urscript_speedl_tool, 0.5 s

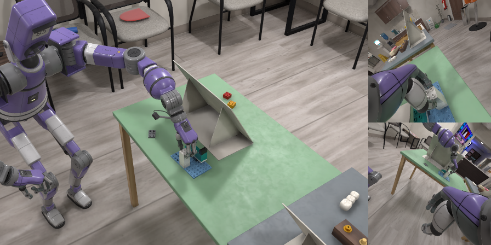R -526 1081 887, 0 100 0, 85 0 53, 36, tips 15 21 124, 24 73 126, 6 72 125, -10 40 66. L -3 1112 1116, -2 100 -1, -65 0 76, 25, tips 14 -24 124, 23 -64 125, 6 -65 125, -10 -43 56. Base. Camera 1913, 0 65 76, 100 1 0

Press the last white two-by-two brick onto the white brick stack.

speedl(in_tool([0.000, 0.000, 0.000, 0.00, 0.00, 0.00]), a=5) # right
rq_move(159) # right
set_thumb([0.000, 0.000, 0.000]) # right
set_index([0.000, 0.000, 0.000]) # right
set_middle([0.000, 0.000, 0.000]) # right
set_ring([0.000, 0.000, 0.000]) # right
speedl(in_tool([0.000, 0.000, -0.007, 0.00, 0.00, 0.00]), a=5) # left
rq_move(165) # left
set_thumb([-0.009, 0.062, 0.018]) # left
set_index([0.003, -0.037, 0.009]) # left
set_middle([0.001, -0.031, 0.009]) # left
set_ring([0.000, 0.000, 0.000]) # left
set_base([0.000, 0.000, 0.000])
